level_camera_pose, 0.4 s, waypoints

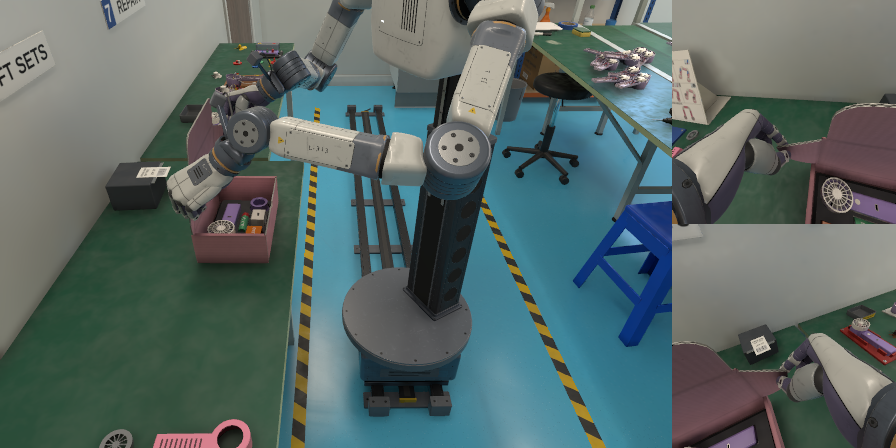R -275 490 1035, -43 75 -51, -77 0 64, 0, tips 12 42 122, 17 52 126, 6 44 64, -9 41 57, -21 40 52. L -274 490 709, -24 90 36, 84 0 55, 0, tips 12 -45 123, 16 -55 125, 7 -44 66, -10 -40 60, -21 -40 53. Camera 671, 0 60 80, 100 0 0
R431623509457575449423500564000t500500500i500500500m500500500r500500500l500500500 L432623427476590536584500555000t500500500i500500500m500500500r500500500l500500500

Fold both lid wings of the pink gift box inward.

R433623507456574449424500566000t509531483i509462476m500500499r499501499l500501499 L433623430476590537583500555000t509469482i507534479m500499497r500499498l500499499
